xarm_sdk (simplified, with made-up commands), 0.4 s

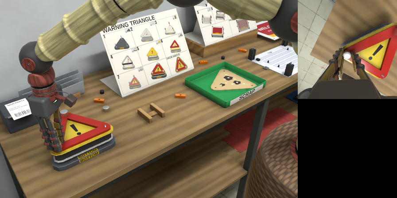R 586 496 97, -1 0 -100, 58 -82 0, 24. Base. Camera -140 688 709, 67 -50 -55, -60 -80 -1
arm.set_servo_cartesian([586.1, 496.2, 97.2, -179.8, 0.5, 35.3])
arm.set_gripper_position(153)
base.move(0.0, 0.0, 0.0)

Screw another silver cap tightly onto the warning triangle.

arm.set_servo_cartesian([586.3, 496.5, 97.3, -180.4, 0.4, -17.7])
arm.set_gripper_position(116)
base.move(0.1, 0.1, 0.0)
